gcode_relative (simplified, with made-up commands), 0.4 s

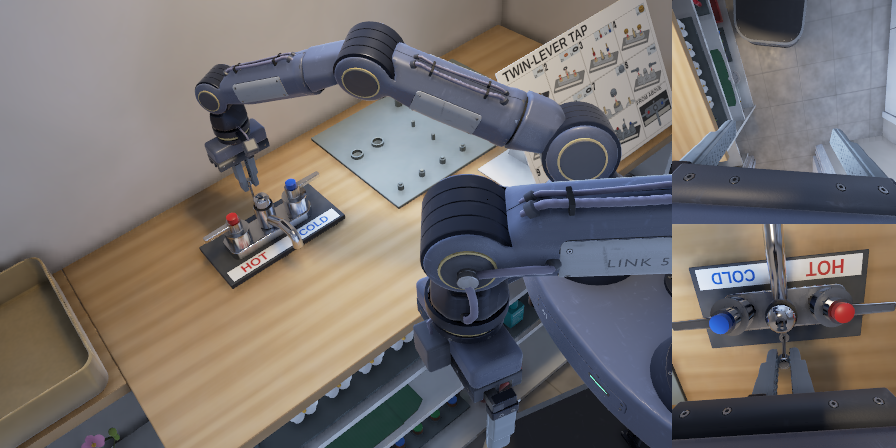R 524 -596 121, 0 0 -100, 96 27 0, 13. L 427 127 382, 0 0 -100, 0 100 0, 110. Base. Camera 591 428 974, -15 -69 -71, -93 35 -14

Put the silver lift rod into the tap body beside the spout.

T1 G91 G1 X0.6 Y-0.3 Z0.5 A0.0 B0.0 C0.0 S25.6
